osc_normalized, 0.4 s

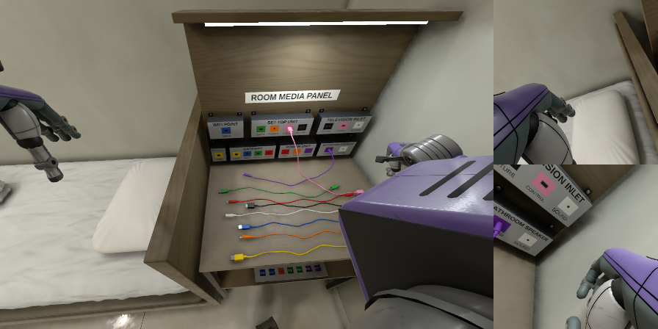R 261 -653 961, -4 -31 -95, 65 -73 21, 15, tips 17 26 106, 17 68 108, 6 44 74, -10 40 66. L 468 152 1187, 0 0 -100, -100 0 0, 96, tips 15 12 123, 21 -106 124, 4 -106 125, -13 -107 122. Base. Head -27 46. Camera 130 -36 1377, 62 -31 -72, -45 -89 0

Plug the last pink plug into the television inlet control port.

[-0.064, 0.070, -0.282, -0.219, 0.258, 0.314, 0.68, 0.000, 0.000, 0.000, 0.000, 0.000, 0.000, 0.000, 0.000, 0.000, 0.000, 0.000, 0.000, 0.000, 0.000, 0.000, 0.000, 0.000, 0.000, -1.00, 0.000, 0.000, 0.000, 0.000, 0.000, 0.000, 0.000, 0.000, 0.000, 0.000, 0.000, 0.000, 0.000, 0.000, 0.000, 0.000, 0.000]
